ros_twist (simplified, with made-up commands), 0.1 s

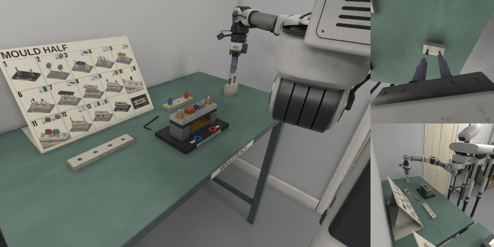R 694 -471 123, 0 2 -100, 45 -89 -2, 29. Base. Camera 137 403 418, 60 -62 -51, -70 -71 4

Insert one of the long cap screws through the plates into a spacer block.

twist: {linear: {x: 0.016, y: -0.045, z: -0.042}, angular: {x: -0.01, y: 0.00, z: -0.04}}
gripper: {position: 0.029}
cmd_vel: {linear: {x: 0.000, y: 0.000}, angular: {z: 0.00}}
